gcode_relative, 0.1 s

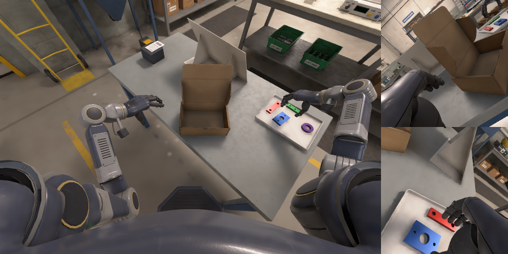R 522 -496 885, 0 0 -100, 81 58 0, 62, tips 15 8 124, 21 86 125, 4 86 125, -12 86 121, -27 89 109. L 463 168 932, 26 -27 -93, -64 67 -37, 96, tips 15 12 123, 21 -104 125, 4 -106 125, -12 -106 121, -28 -105 102. Base. Head 0 60. Camera 99 -1 1454, 49 0 -87, 0 -100 0

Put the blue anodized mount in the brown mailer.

T1 G91 G1 X-1.2 Y3.4 Z-17.5 A0.0 B0.0 C0.0 S62.4
